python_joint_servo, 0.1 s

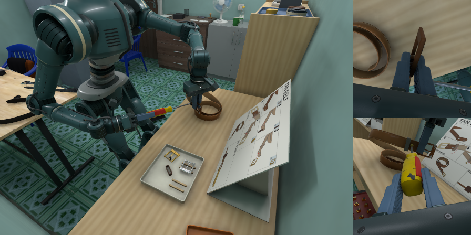R joints -35 13 10 122 -72 49 -124, 331 -165 120, 67 74 -1, 63 -57 52, 28. L joints 78 4 -88 71 -101 88 25, 486 -35 121, -1 2 -100, -68 -73 -1, 8. Torso joints 434. Base. Camera 650 -655 568, -30 72 -63, 92 38 -1
right.servo_j([-0.618, 0.233, 0.183, 2.126, -1.257, 0.859, -2.159])
right.gripper.move(0.028)
left.servo_j([1.369, 0.068, -1.540, 1.243, -1.767, 1.544, 0.432])
left.gripper.move(0.008)
torso.move(0.434)
base.move(0.000, 0.000, 0.000)

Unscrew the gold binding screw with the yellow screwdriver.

right.servo_j([-0.635, 0.293, 0.150, 2.128, -1.199, 0.799, -1.785])
right.gripper.move(0.001)
left.servo_j([1.370, 0.067, -1.541, 1.242, -1.767, 1.546, 0.432])
left.gripper.move(0.000)
